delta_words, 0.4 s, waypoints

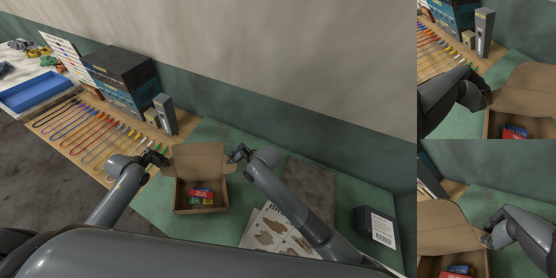R 96 611 340, -64 77 -6, 31 33 89, 0, tips 16 38 123, 24 52 125, 6 53 123, -13 53 120. L -188 607 322, 64 77 3, 42 -32 -85, 0, tips 16 -38 123, 24 -52 124, 6 -53 123, -13 -52 121. Base. Camera 1589, 0 80 60, 100 0 0

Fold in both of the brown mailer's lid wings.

R left 16 up 1 near 11 cw 27t504525489i499484492m500494497r500496499 L right 15 near 10 ccw 27t504475489i499515493m500505498r500505498 B500500500
